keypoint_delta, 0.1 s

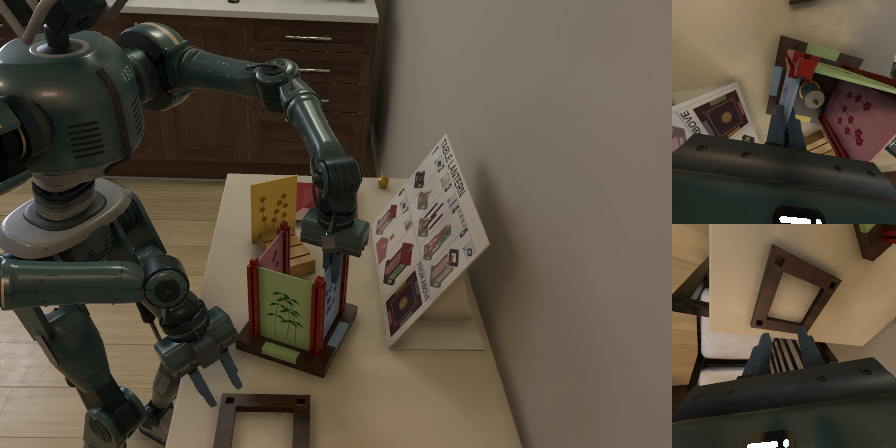R -138 769 640, 36 93 -13, 77 -22 60, 36. L 29 722 872, 0 100 1, -94 -1 35, 2. Base. Camera 895, 3 57 82, 100 -5 0

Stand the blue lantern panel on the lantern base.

R500500500 L500503500504501498496500502 B500500500
